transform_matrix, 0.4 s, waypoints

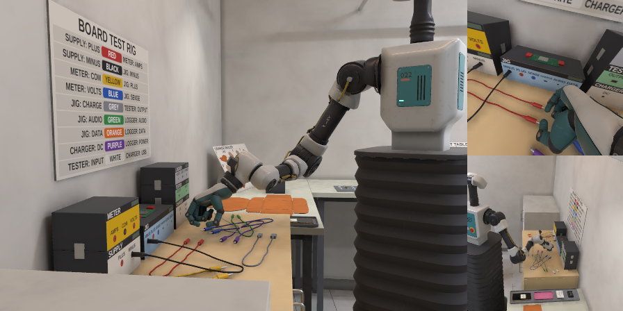R 430 -460 907, 40 18 -90, 42 -91 0, 6, tips 17 32 107, 18 63 108, 7 44 74, -10 40 66, -21 40 59. Base. Camera 1228 266 1198, -79 -61 -8, -61 79 -1
matrix: 0.817 0.416 0.398 0.430 0.375 -0.909 0.180 -0.460 0.437 0.002 -0.899 0.907; gripper: 0.006; thumb: 0.017 0.032 0.107; index: 0.018 0.063 0.108; middle: 0.007 0.044 0.074; ring: -0.010 0.040 0.066; little: -0.021 0.040 0.059
base: 0.000 0.000 0.000

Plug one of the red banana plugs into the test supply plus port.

matrix: 0.811 0.430 0.396 0.436 0.388 -0.903 0.186 -0.458 0.438 0.002 -0.899 0.897; gripper: 0.009; thumb: 0.017 0.029 0.107; index: 0.018 0.065 0.108; little: -0.022 0.040 0.058
base: -0.001 0.000 0.000
